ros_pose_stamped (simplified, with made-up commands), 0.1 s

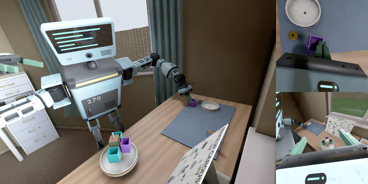R 342 -266 547, 48 81 -34, 87 -49 6, 110. L 392 622 56, 54 1 -84, 2 -100 0, 2. Base. Camera 965 -141 589, -81 42 -40, 51 85 -14
right_pose: {position: {x: 0.3420, y: -0.2658, z: 0.5465}, orientation: {x: -0.697, y: -0.429, z: -0.508, w: 0.267}}
right_gripper: {position: 0.1100}
left_pose: {position: {x: 0.3916, y: 0.6221, z: 0.0559}, orientation: {x: -0.959, y: -0.008, z: -0.283, w: 0.002}}
left_gripper: {position: 0.0017}
base: {forward: 0.0000, left: 0.0000, turn_left: 0.000}

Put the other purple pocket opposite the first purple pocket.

left_pose: {position: {x: 0.3916, y: 0.6220, z: 0.0614}, orientation: {x: -0.959, y: -0.007, z: -0.283, w: 0.001}}
left_gripper: {position: 0.0000}
base: {forward: -0.0002, left: 0.0000, turn_left: 0.000}
